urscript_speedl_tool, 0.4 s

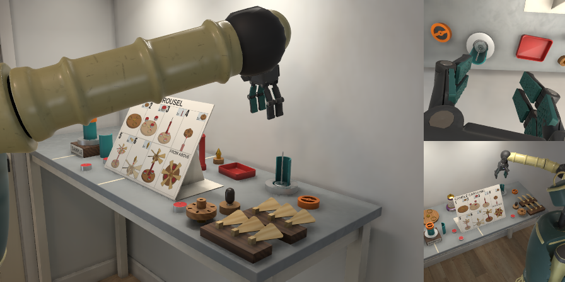R 163 211 1240, 14 98 15, -47 -6 88, 75. Camera 1317, 0 24 97, 100 0 0

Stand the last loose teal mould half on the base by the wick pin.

speedl(in_tool([0.004, 0.035, -0.104, 0.15, 0.40, 0.19]), a=5)
rq_move(84)
